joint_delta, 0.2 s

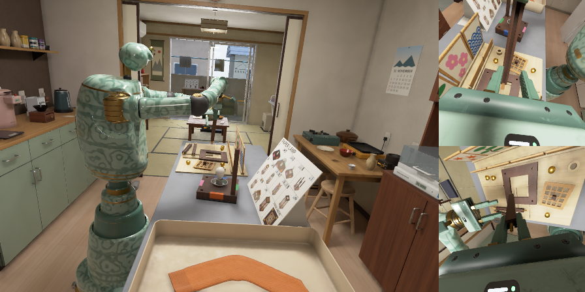R joints 100 4 -76 71 -110 93 45, 519 108 1139, 4 47 -88, -8 -88 -48, 19. L joints 83 55 -78 81 -69 87 -105, 519 216 1059, -7 -82 -56, -99 10 -2, 35. Torso joints 342. Base. Camera 253 -1278 1405, 20 93 -30, 98 -19 7

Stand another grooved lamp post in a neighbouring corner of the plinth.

R509569488585502531520481 L521564455588393499517500 B500500500
